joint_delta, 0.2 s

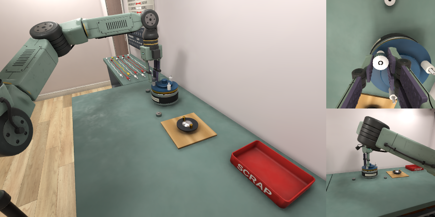R joints -52 113 88 81 67 95 -112, 781 85 123, 0 0 -100, 99 -15 0, 23. Torso joints 585. Base. Camera 319 -465 403, 58 61 -54, 71 -70 -4

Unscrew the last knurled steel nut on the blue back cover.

R499499499500501500221489 B500500500
